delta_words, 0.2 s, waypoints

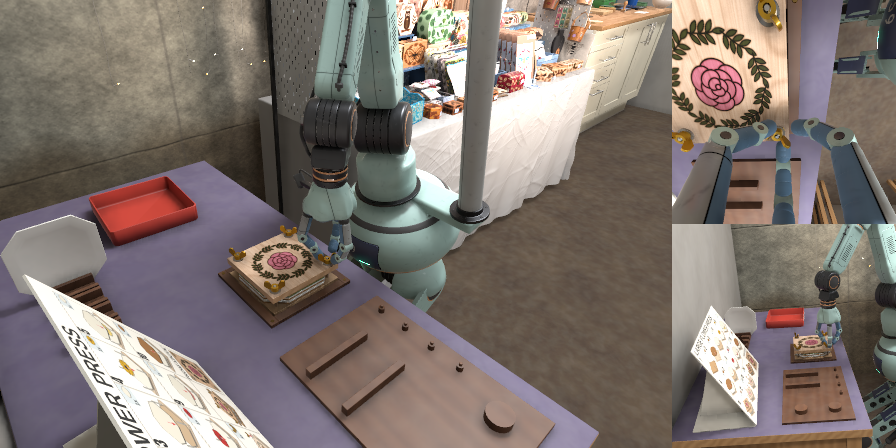R -6 494 664, 0 100 -1, 99 1 17, 21, tips 0 -19 147, 16 9 146, -16 8 147. Base. Camera 560, 1 54 84, 100 -1 0

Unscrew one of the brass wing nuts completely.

R left 4 up 1 away 1 ccw 29 close 16t500500500i500500500m507500498 B500500500
